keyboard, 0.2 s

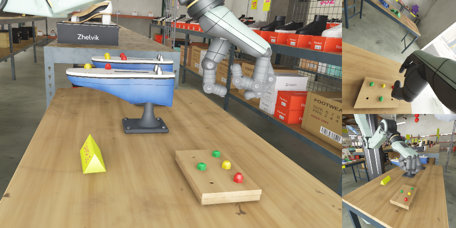R 126 134 564, -1 100 1, 99 2 -12, 16, tips 22 31 128, 23 81 130, 8 53 90, -14 48 80. Base. Camera 297, 2 29 96, 100 -6 0

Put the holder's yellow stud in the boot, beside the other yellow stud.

> d2 f47 s2 e4
